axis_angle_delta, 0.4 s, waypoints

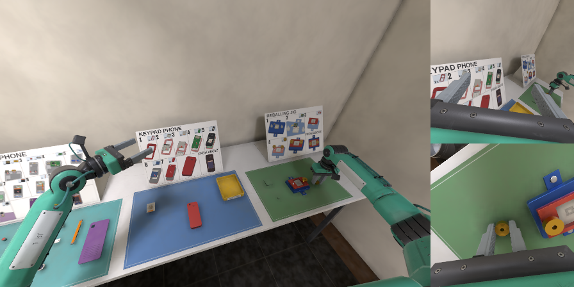R 583 -627 842, -1 0 -100, 18 98 -1, 24. L 604 195 1167, 68 -73 -7, -72 -68 14, 110. Base. Camera 140 -13 1525, 77 -11 -63, -14 -99 0

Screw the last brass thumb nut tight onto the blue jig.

right position: 0.0 2.1 5.2; rotation: 0.00 0.00 1.00 25.9; gripper: 2.1
left position: 0.0 0.0 0.0; rotation: -0.59 -0.81 0.01 0.1
base: 0.0 0.0 0.0
